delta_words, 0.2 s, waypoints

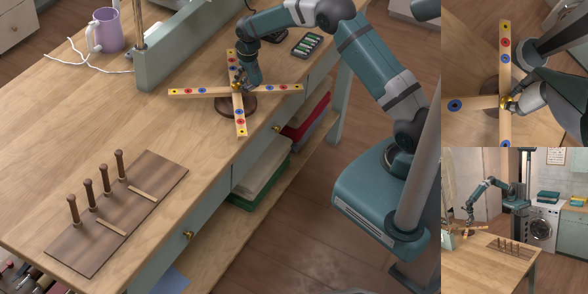R 69 1260 1543, -48 80 37, 63 60 -49, 6, tips 16 32 124, 16 62 126, 6 44 70. Camera 1358, 0 71 71, 100 -1 0

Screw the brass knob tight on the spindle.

R left 1 up 2 tipaway 0 open 14t499490500i499509499m500500502
